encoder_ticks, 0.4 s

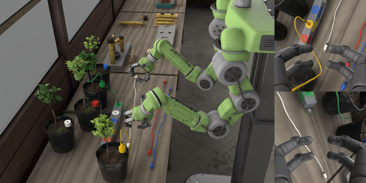R joints 18 -8 23 112 55 -110 39, 542 -263 948, 62 14 -77, 77 -30 57, 27, tips 19 -21 131, 18 22 131, -18 21 131, -18 -22 131. L joints 12 -29 53 104 68 -126 60, 477 177 977, 47 -31 -83, -86 -35 -36, 27, tips 18 22 131, 18 -22 130, -18 -21 131, -18 22 131. Torso joints 727. Base. Camera 237 1350 1969, 15 -81 -56, -99 -15 -4
2256,1955,2304,3319,2672,793,2486,27,19,-21,131,18,22,131,-18,21,131,-18,-22,131,2181,1721,2646,3234,2827,612,2735,27,18,22,131,18,-22,130,-18,-21,131,-18,22,131,727,0,0,2048

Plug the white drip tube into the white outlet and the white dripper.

2336,2110,2283,3122,2611,695,2336,27,19,-21,130,18,22,131,-18,22,131,-18,-22,131,2062,1781,2614,3159,2680,582,2729,27,18,22,131,18,-22,131,-18,-21,131,-18,22,131,727,0,0,2048
